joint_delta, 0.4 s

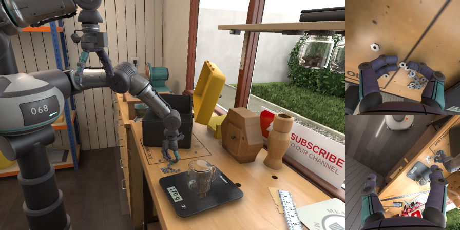R joints 143 -11 56 41 155 106 135, 325 23 357, 0 0 -100, 0 100 0, 83, tips 0 -50 96, 8 49 97, -8 49 97. L joints 106 1 -20 67 28 -44 132, 411 268 -1, 0 0 -100, 94 -34 0, 13, tips 0 13 84, 8 -12 85, -8 -11 85. Torso joints 390. Camera 722 -346 462, -42 83 -37, 89 46 3

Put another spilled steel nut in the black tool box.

R500500500499500500500500 L496501501496500500500495t500496500i500504500m500503500
